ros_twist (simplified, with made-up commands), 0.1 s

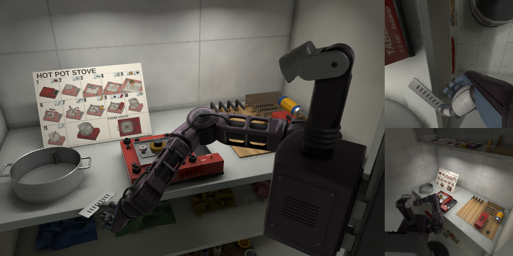R 552 155 7, 98 9 -14, -14 -1 -99, 22, tips 13 22 105, 20 56 105, 5 56 105, -8 34 56, -18 33 50. Base. Camera -28 599 643, 47 -75 -47, -84 -54 1

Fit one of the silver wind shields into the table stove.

twist: {linear: {x: 0.065, y: 0.006, z: -0.008}, angular: {x: -0.04, y: -0.04, z: -0.10}}
gripper: {position: 0.022}
thumb: {thumb_x: 0.000, thumb_y: 0.000, thumb_z: 0.000}
index: {index_x: 0.000, index_y: 0.000, index_z: 0.000}
middle: {middle_x: 0.000, middle_y: 0.000, middle_z: 0.000}
ring: {ring_x: 0.000, ring_y: 0.000, ring_z: 0.000}
little: {little_x: 0.000, little_y: 0.000, little_z: 0.000}
cmd_vel: {linear: {x: 0.000, y: 0.000}, angular: {z: 0.00}}
